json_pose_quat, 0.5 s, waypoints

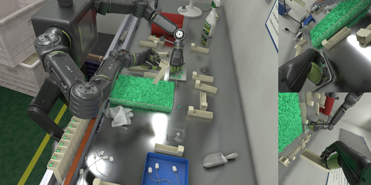R 456 -50 236, 93 0 -36, 0 100 0, 0, tips 14 40 124, 23 52 125, 6 53 125, -10 43 56, -22 42 51. L 514 228 0, 1 0 -100, -2 100 0, 4, tips 17 -33 106, 18 -61 108, 6 -43 74, -10 -40 66, -21 -39 60. Base. Camera 492 -886 870, -11 71 -69, 98 19 4
{"right": {"position": [0.456, -0.050, 0.236], "rotation": [0.567, -0.001, 0.824, 0.001], "gripper": 0.000, "thumb": [0.014, 0.040, 0.124], "index": [0.023, 0.052, 0.125], "middle": [0.006, 0.053, 0.125], "ring": [-0.010, 0.043, 0.056], "little": [-0.022, 0.042, 0.051]}, "left": {"position": [0.514, 0.228, 0.000], "rotation": [0.005, -0.008, 1.000, 0.001], "gripper": 0.004, "thumb": [0.017, -0.033, 0.106], "index": [0.018, -0.061, 0.108], "middle": [0.006, -0.043, 0.074], "ring": [-0.010, -0.040, 0.066], "little": [-0.021, -0.039, 0.060]}, "base": [0.000, 0.000, 0.000]}

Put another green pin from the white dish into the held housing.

{"right": {"thumb": [0.016, 0.052, 0.120], "index": [0.022, 0.046, 0.122], "middle": [0.006, 0.048, 0.123], "ring": [-0.011, 0.044, 0.055], "little": [-0.021, 0.041, 0.052]}, "left": {"position": [0.530, 0.222, 0.000], "rotation": [0.006, 0.018, 1.000, -0.002]}}
